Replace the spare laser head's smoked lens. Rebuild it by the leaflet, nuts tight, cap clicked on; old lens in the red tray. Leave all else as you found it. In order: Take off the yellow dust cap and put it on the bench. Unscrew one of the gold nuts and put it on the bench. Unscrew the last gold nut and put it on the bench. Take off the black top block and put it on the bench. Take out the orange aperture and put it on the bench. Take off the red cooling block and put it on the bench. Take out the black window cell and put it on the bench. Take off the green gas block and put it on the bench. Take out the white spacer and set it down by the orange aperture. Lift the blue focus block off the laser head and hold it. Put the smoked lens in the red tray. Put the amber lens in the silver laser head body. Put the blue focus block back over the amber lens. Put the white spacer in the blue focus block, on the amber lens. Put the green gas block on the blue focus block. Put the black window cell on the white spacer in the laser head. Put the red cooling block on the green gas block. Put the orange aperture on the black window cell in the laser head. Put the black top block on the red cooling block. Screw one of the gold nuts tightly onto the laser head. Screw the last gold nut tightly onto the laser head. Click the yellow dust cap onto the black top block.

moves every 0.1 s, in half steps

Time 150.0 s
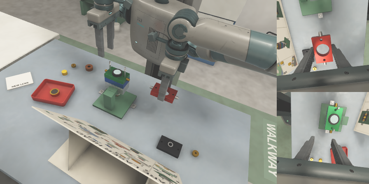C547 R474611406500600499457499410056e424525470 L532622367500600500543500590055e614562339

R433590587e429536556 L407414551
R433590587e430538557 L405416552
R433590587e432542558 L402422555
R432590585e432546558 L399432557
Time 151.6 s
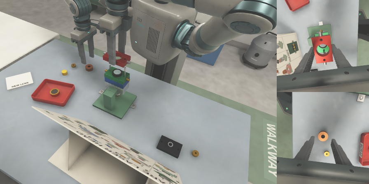C547 R446649440500600500457500410056e395546498 L488606389500600500543500590055e562533349

hold
L504498500
R502500499
hold
hold
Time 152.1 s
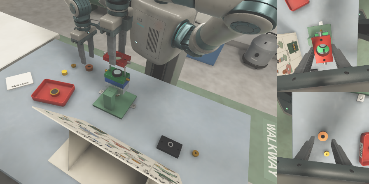C547 R446649440500600500457500410056e395546498 L488606389500600500543500590055e563533349

L503498501
hold
R503498501
R503500501 L503500501
R503510501 L503512501
R503524501 L503524501500498500500
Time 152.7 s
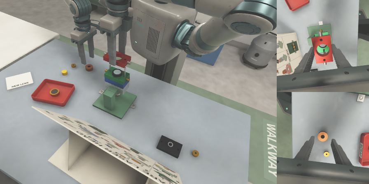C547 R446650440500600500457500410056e395546498 L488607389500600500543500590055e563533349

R503544501 L503536501
R503560501 L503540501
R503558501e488530466 L503540501
R503544501 L503534501
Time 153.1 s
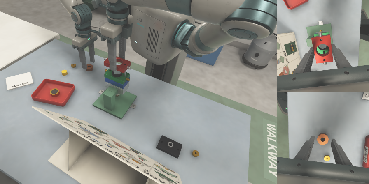C547 R446658440500600500457500410056e393551493 L488613389500600500542500591055e561536347

R501524502500500500500 L503522501
L504510503
hold
hold
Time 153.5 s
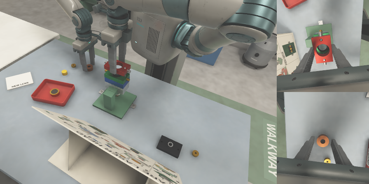C547 R446661440500600500457500410056e393552491 L488616389500600500542500591055e561537346

R503498501
hold
L501504502
L501514502
L500524500
L500528500
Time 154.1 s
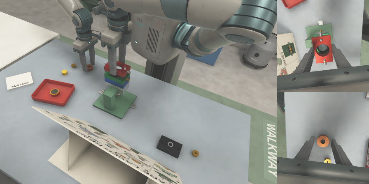C547 R446661440500600500457500410056e393552491 L488618389500600500542500591055e560538346

L501524502
hold
L501504502
hold
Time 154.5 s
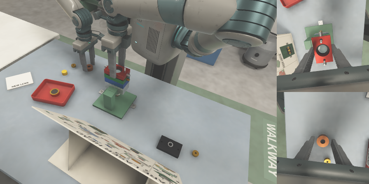C547 R446661440500600500457500410056e393552491 L488622389500600500542500591055e559539345

hold
R501500502500500500460
R501500502500500500460
R501498502500500500460 L503498501
R501498502500500500490
R501498502500500500490 L503500501
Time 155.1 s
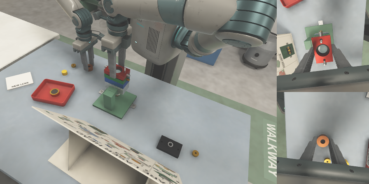C547 R446661440500600500457500410039e393552491 L488622389500600500542500591055e559539345

R503498501500500500490 L501506502e496500502
L501508502
hold
L503502501500500500517
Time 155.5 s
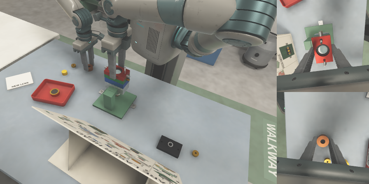C547 R446661440500600500457500410039e393552491 L488623389500600500542500591061e559539345

hold
hold
hold
R501488502 L503486501
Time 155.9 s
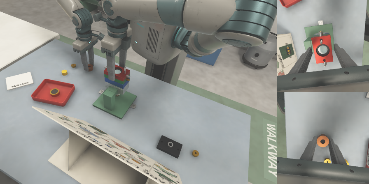C547 R446661440500600500457500410039e393552491 L488623389500600500542500591072e559539345

R501468502 L501468502
R503434496 L501434502
R509400491e526446536 L501402502
R522380476e539434521 L503374501
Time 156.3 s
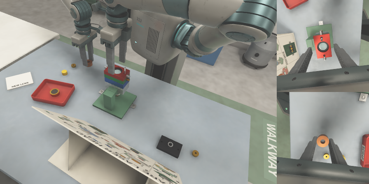C547 R446651439500600500457500410039e395548495 L488612389500600500542500591072e561537347

R539376457e549428492 L504362500
R555384439e554434464 L518392487
R563392428e558440446 L541454461
R567396422e560446441 L565516436
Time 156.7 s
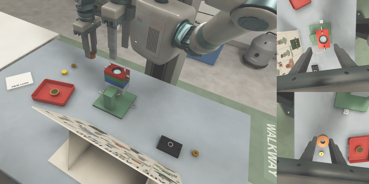C547 R455632429500600500457500410039e403536492 L491597386500600500542500591072e567532350

R569398421e563450441 L578558421
R569398421 L584576420
R569398421 L582582421e591572455
R567398422 L580582422
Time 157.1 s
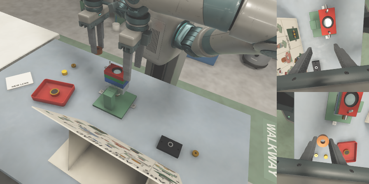C547 R466615416500600501457501410039e414528482 L504609372500600501542499591072e582542342

R567398422 L580582422
R571406420e575468434 L580582422
R576418413e582474426 L582580421
R579450410e583484414 L582580421
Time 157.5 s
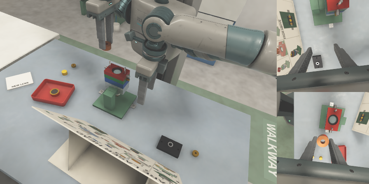C547 R478600401500600501457501410039e427522472 L518623358500600501542499591072e598556336

R582490406 L580580422
R567526422 L580582420
R542550449 L578582421e590586504
R518548478 L580582422497502499500e587582512
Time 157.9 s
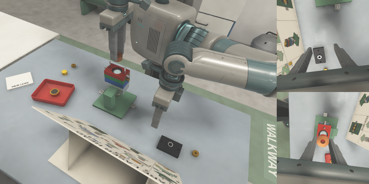C547 R488604389500600501457501410039e438523457 L531638344500600501542499591072e614571335

R504530498 L580580425e584578518
L572572433
L558558444
L539538462
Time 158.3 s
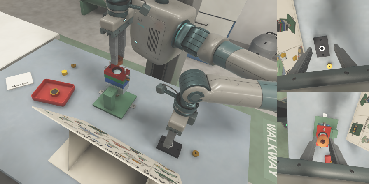C547 R489606389500600500457500410039e437524456 L543649333500600501543500590072e627584338

L519520480
hold
hold
hold
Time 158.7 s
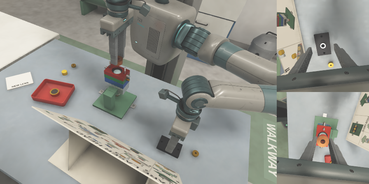C547 R488606389500600500457500410039e437524456 L544651331500600500543500590072e629586339

hold
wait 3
R498498505 L498496505
hold
hold
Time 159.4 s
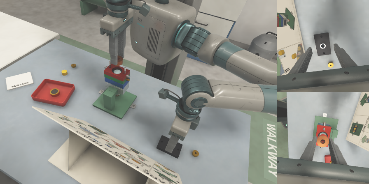C547 R488607389500600500457500410039e437524456 L544651332500600500543500590072e629586339

hold
hold
R499510503 L501508502
R499524503 L501524502
R499542503 L501546502500498500500
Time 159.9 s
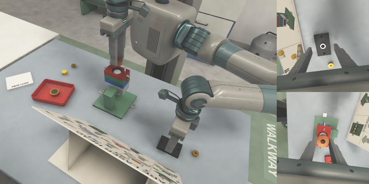C547 R488608389500600500457500410039e437525455 L544652332500600500543500590072e629586339

R500548504 L499560503
R500546504 L501558502
R498536505e501510488 L499544503
R500520504e503504492 L499524503
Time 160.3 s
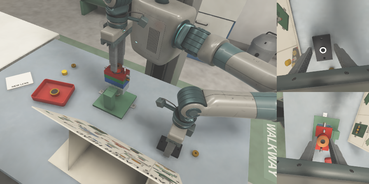C547 R488616389500600500457500410039e436527453 L544662332500600500542500591072e628589338

hold
hold
R499498503
hold
L502498504
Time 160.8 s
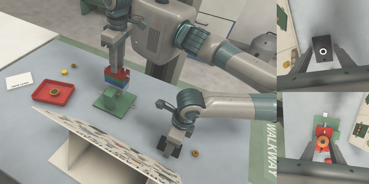C547 R488617389500600500457500410039e436527453 L544663332500600500542500591072e628590338

L502498504500500500460
L502498504500500500460
L499498503500500500460
L499498503500500500490
R499500503 L499498503500500500490
R502506504 L499498503500500500490
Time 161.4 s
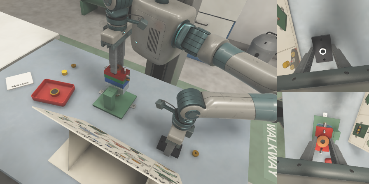C547 R488617389500600500457500410039e436527453 L544664332500600500542500591056e628590338

R502508504 L499488503
L499470503
R499500503500502500517 L497438504e499476503
L494406510
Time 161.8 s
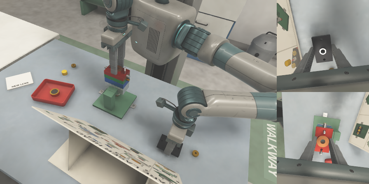C547 R488619389500600500457500410054e436527452 L544660332500600500542500591056e629589338

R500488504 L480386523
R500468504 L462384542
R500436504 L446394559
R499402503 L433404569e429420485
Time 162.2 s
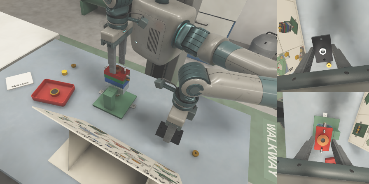C547 R488614389500600500456500410056e436526454 L539642337500600500542500591056e623580337

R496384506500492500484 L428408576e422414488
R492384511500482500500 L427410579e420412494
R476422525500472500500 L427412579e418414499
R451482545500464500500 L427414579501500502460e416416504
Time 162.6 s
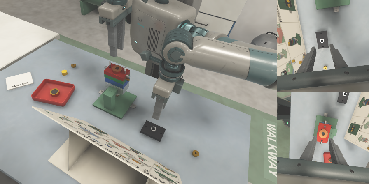C547 R487597390500600500463500407040e436523459 L527627349500600499542500591046e610565336

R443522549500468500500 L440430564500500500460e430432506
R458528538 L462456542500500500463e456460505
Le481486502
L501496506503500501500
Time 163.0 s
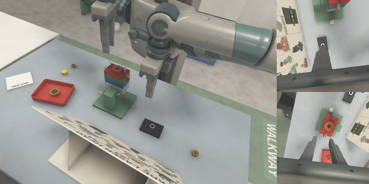C547 R479600396501600500477500403040e428525464 L519618357501600499542500591000e601556337

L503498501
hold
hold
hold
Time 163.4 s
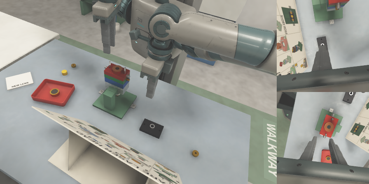C547 R480600396500600500477501403040e428525464 L519618357500600500542500591000e601556337

hold
hold
R490508511500494500500 L506518499500500500540
R474522524498486501500 L511542495500500500540
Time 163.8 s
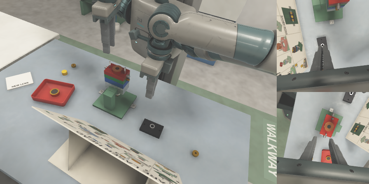C547 R480600396500600500477501403040e428526464 L519619357500600500543500590019e601557337

R450542544498474501500 L518578487500498500540
R432558558498464501500 L525606482500498500532e527560483
R422568568500458500500e413552550 L532624478e532568483
R417572572500454500500e411558555 L532626478498498501500
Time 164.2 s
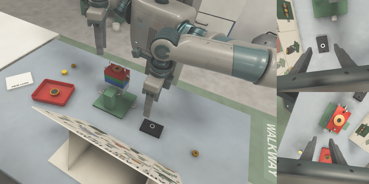C547 R470609404500600499495499400040e416532470 L523635354500600501542499591072e605566334

R416574575501454502500e413564559 L529608482
R416576575501454502500e414570562 L523582487
R416576575501454502500e418574565 L513548494
R415574573502454499500e422576570
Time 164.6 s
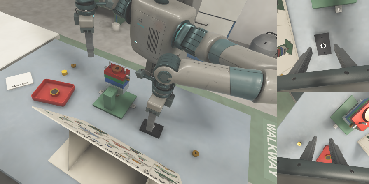C547 R456621416500600499522499402040e402542481 L527650351500600500541500591072e610574333

R415574573502454499500e428580576
R415574573502454499500e435582582 L501498502
R415574573501454502500e441584585
R415574573501454502500e447582589
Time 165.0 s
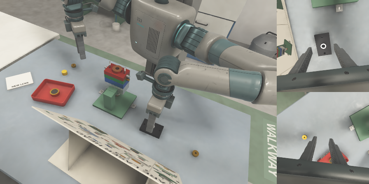C547 R442634427501600500547499412040e390556495 L527651350500600500541500591072e610575333

R415574573501454502500e454582595
R419572572501454502500e461580596
R433560560501462502500e473568579
R451544545501472502500e483548561
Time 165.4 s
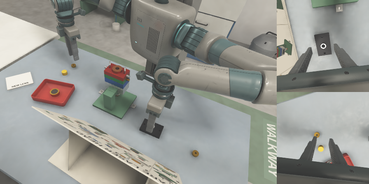C547 R428646439500600500568500427040e383569511 L527651351500600500541500591072e610575333

R473524526501484502500
R488510512
hold
hold
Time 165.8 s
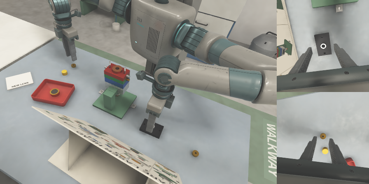C547 R424649442500600500573500432040e382572515 L527651351500600500541500591072e610575333

hold
hold
R501510502 L501510502500498500500
R501526502 L502524504
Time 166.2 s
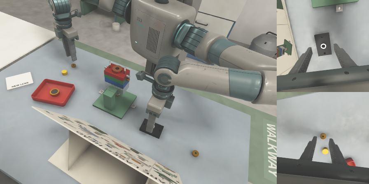C547 R424650442500600500573500432040e382572515 L527652351500600500541500591072e610575333

R501548502 L502546504
R503562501 L502560504500498500500
R503558501 L502558504
R503546501 L502546504
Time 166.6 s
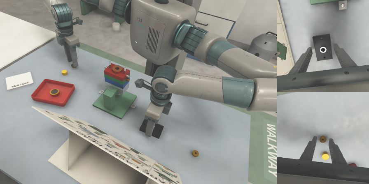C547 R425659442500600501573501432040e381578513 L527661351500600500540500592072e609579331

R501526502 L502526504
hold
hold
hold
hold
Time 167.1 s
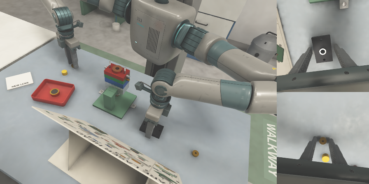C547 R425662442500600500573500432040e380580513 L527663351500600500540500592072e608580331

hold
L500498500
hold
L502500499
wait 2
L501498502
hold
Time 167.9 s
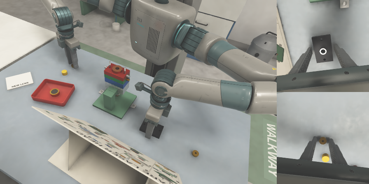C547 R425662442500600500573500432040e380580513 L527664351500600500540500592072e609581331

L501498502500500500460
L501498502500500500460
L501498502500500500460
L501498502500500500490
L501494502500500500490
L501476502500500500490
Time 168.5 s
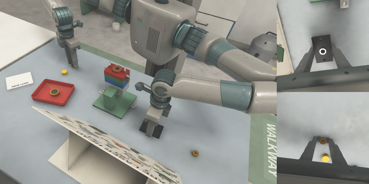C547 R425662442500600500573500432040e380580513 L527664351500600500540500592056e608581331

L499452503e501476506
L496414506e501460511
L492384511e496444515
Re501494502 L482368522e483434515
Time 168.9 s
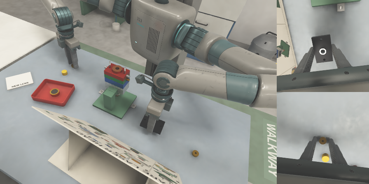C547 R425662442500600500573501432040e380580513 L527653351500600500540500592056e609575332

L471366532500502500500e469424515
L460370541
L455370546
L453372551500502500500
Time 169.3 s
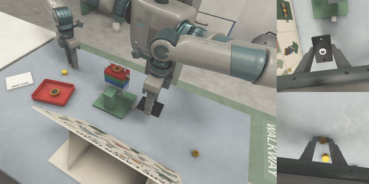C547 R425662442500600500573500432040e381579513 L521631357500600500540500592056e603563335

L451372552e441416526
L447382556500502500500e432414530
L438396565500502500500e422416532
L424428578e404424530
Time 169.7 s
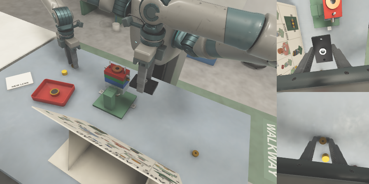C547 R425662442500600500573501432040e381579512 L512611365500600500541500591056e593548339

L412462590500504500500e386434530
L402486597e375442530
L402496597e374450533
L417498586e391462532
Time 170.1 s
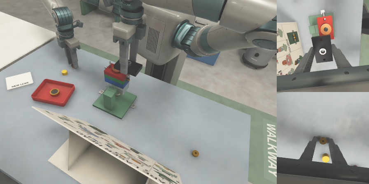C547 R424662442500600500573501432040e381579512 L497606380501600499543500590056e573537345

L438498565e417474526
L463500539e452488516
hold
hold
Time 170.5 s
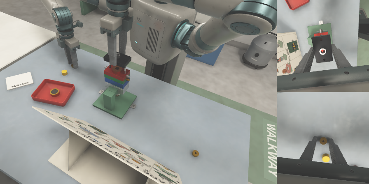C547 R424662442500600500573500432040e381579513 L488606389500600500543500590056e563534349

hold
hold
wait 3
L504498500
hold
